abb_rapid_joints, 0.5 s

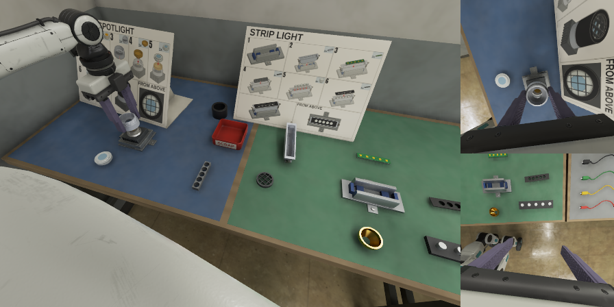R joints 112 81 -84 109 -76 115 -148, 351 -421 256, 0 0 -100, 0 -100 0, 128. L joints 67 82 -66 88 86 -91 101, 412 539 82, 0 1 -100, 99 11 0, 57. Torso joints 331. Base. Head 28 50. Camera 138 36 496, 57 30 -77, 47 -88 0
T_ROB_R: MoveAbsJ [112.1,81.2,-83.7,109.5,-76.5,115.2,-148.4], vmax, fine, tool0;
T_ROB_R: g_MoveTo 128.0;
T_ROB_L: MoveAbsJ [66.9,81.6,-66.3,87.6,86.2,-90.8,101.3], vmax, fine, tool0;
T_ROB_L: g_MoveTo 57.0;
Set_torso [331.1];
Set_base [0.0,0.0,0.0];
Set_head [27.9,50.0];

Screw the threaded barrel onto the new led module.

T_ROB_L: MoveAbsJ [66.1,81.3,-66.5,87.0,86.6,-89.6,101.3], vmax, fine, tool0;
T_ROB_L: g_MoveTo 47.5;
Set_base [-0.1,-0.1,0.0];
